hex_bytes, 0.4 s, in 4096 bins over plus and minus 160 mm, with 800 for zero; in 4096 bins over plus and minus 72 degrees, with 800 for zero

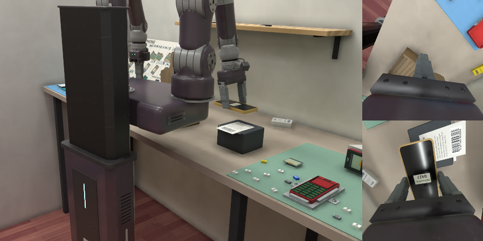R 201 318 1233, 16 98 -10, -80 7 -60, 75. L -179 295 1559, 1 100 0, 36 0 93, 0. Base. Camera 1306, 1 30 95, 100 -2 0

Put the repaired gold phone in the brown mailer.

31EA706A07F87F97E639A800800800800800800F31800800800
